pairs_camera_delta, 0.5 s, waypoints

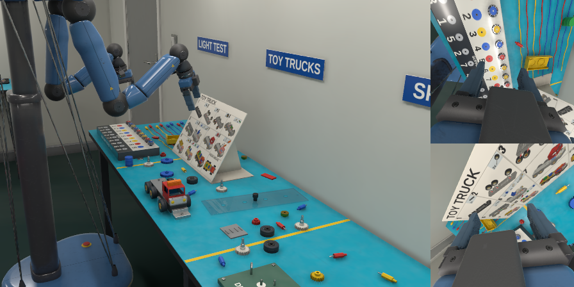R -89 -179 1853, 24 80 55, -18 60 -78, 91. L -422 -229 2123, 20 89 40, 97 -23 1, 65. Base. Camera 668, 1 -95 -31

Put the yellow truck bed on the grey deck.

R: position x=-110 y=-91 z=+126 rotation rx=+6.7 ry=-18.6 rz=-9.7 | base forward=+0 left=+0 turn_left=+0.0
